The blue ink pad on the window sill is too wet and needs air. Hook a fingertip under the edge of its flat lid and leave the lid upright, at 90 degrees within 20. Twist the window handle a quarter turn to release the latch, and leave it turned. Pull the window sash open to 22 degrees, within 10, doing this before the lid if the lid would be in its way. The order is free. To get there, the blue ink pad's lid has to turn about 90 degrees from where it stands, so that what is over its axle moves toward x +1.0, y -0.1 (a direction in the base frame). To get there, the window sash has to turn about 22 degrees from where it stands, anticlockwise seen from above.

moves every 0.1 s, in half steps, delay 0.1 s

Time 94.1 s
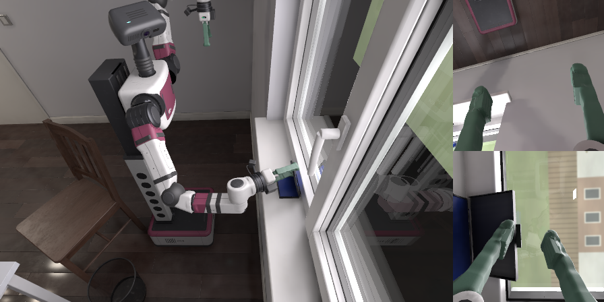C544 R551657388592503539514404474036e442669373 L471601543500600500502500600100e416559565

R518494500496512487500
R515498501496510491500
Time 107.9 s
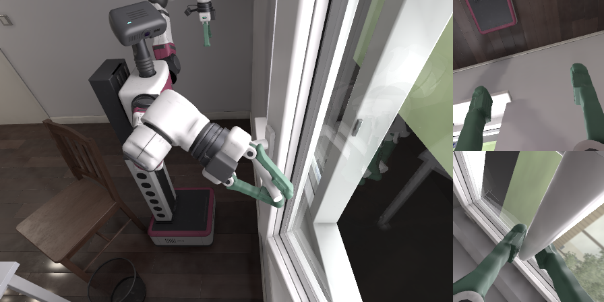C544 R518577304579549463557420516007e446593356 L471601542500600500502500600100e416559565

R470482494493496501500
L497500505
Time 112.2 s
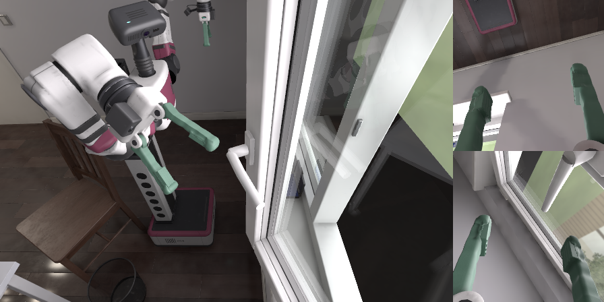C544 R484563310567556451570430517091e430588354 L471601543500600500502500600100e416559565

hold
hold
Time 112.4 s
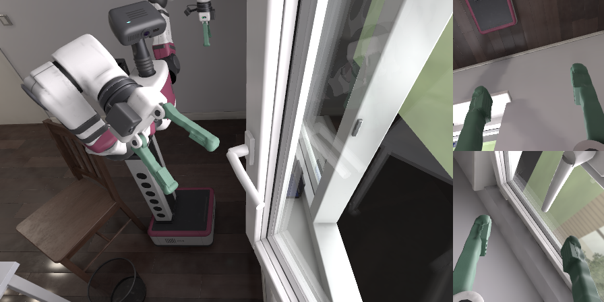C544 R484563310567556451570430517091e430588354 L471601543500600500502500600100e416559565

done
